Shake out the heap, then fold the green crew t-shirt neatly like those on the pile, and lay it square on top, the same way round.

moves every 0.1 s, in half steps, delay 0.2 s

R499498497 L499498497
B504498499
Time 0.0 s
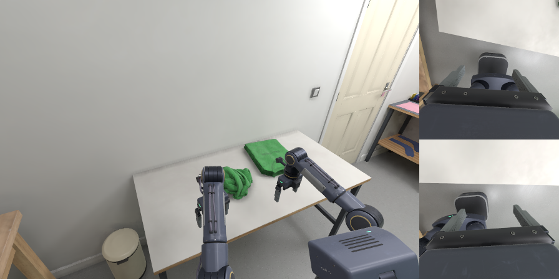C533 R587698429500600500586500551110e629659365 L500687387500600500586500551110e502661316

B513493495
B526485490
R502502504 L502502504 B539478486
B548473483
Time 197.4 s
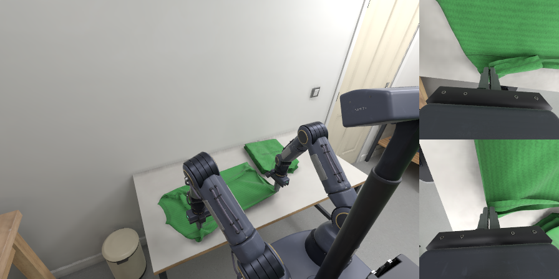C533 R595742479500600500455500589003e602617437 L483738414500600500589500546003e491611376

R496488510 L512460503500498500500
R494486510 L514456504
R494486510 L515456502
R495488511 L515454502
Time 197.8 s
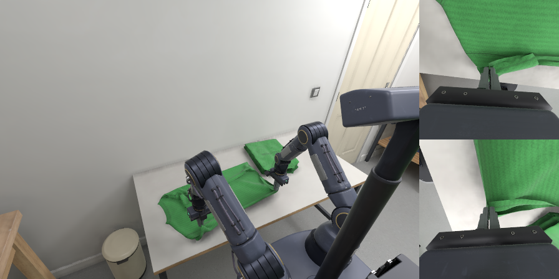C533 R595741480500600500455500589003e602617437 L485732415500600500588500547003e493608373

R495488511502498501500 L512454503
R496488510 L512456503
R495486508 L514456504500498500500
R494488510 L514456504
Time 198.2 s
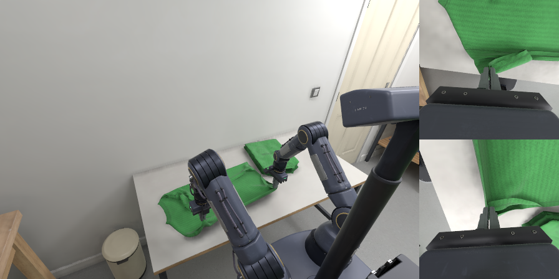C533 R593738483500600500454500589003e602616437 L488723415500600500588500547003e496603368

R494488510 L512458503
R497490508 L511462502
R499492506 L509474501
L507486500
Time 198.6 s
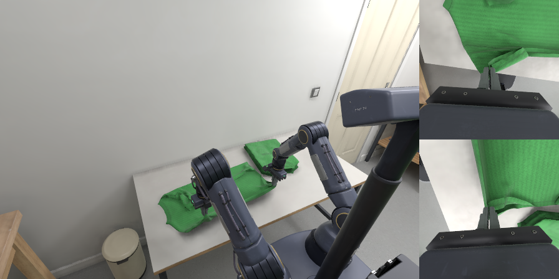C533 R592736485499600500454499589003e602616436 L490714417500600500588500548003e499599363

L503494499
R501498498500498500500
hold
hold
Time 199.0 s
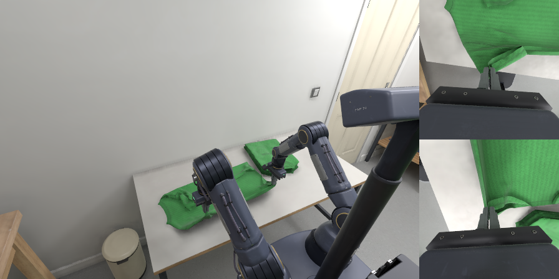C533 R591735486499600500454499589003e602616436 L492711417500600500588500548003e500598361

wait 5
R499496502 L497492505
R497492505e488502500 L494484513
R494488510e488504500 L490474524
R493484515500498500500 L487468532500502500500
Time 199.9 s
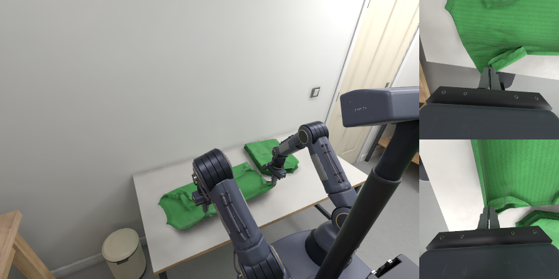C533 R591735487499600500453499588003e602616436 L491711417500600500588500548003e500598361

R491484518500496500500 L484468537
R491484518 L482470541500504500500
R491488518500498500500 L481476542
R490490520500498500500 L479480546500502500500
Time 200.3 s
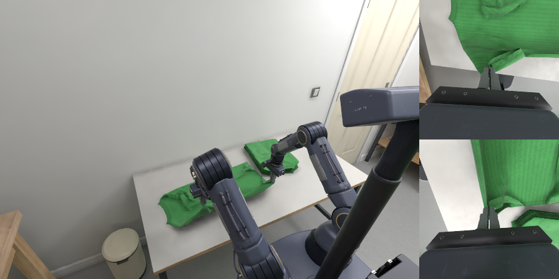C533 R590732490499600500452500588003e601616436 L488705424500600500588500547003e500598362

R489494521 L479488546500502500500
R489498521498498499500 L476496546502504501500
R490500520 L474502545502504501500
R488500519497500498500 L474504545500504500500
